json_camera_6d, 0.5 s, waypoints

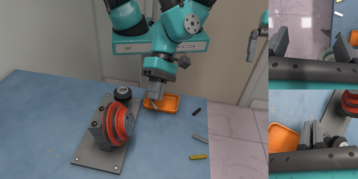R 60 18 591, -19 98 -4, -76 -17 -63, 5. L 323 -67 463, -12 98 18, -92 -18 35, 94. Camera 484, 0 -76 -66
{"right": {"position": [0.060, 0.018, 0.591], "rotation": [0.623, 0.090, -0.777, -0.759, -0.172, -0.628], "gripper": 0.005}, "left": {"position": [0.323, -0.067, 0.463], "rotation": [-0.371, 0.128, -0.920, -0.921, -0.178, 0.346], "gripper": 0.094}}

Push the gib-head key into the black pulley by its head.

{"right": {"position": [0.041, -0.010, 0.587], "rotation": [0.803, 0.280, -0.526, -0.489, -0.197, -0.850], "gripper": 0.000}, "left": {"position": [0.323, -0.067, 0.463], "rotation": [-0.371, 0.128, -0.920, -0.921, -0.178, 0.346], "gripper": 0.094}}
